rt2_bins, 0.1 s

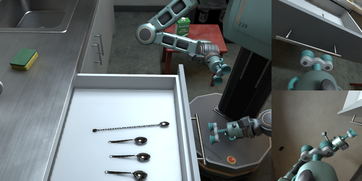R 364 15 179, 66 71 23, 46 -13 -88, 40. L 497 94 48, 53 -68 -51, -72 -67 16, 40. Camera 991 251 766, -46 -50 -74, -73 69 -1

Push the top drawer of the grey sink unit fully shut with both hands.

0 127 125 123 137 131 117 0 126 126 126 124 123 127 0
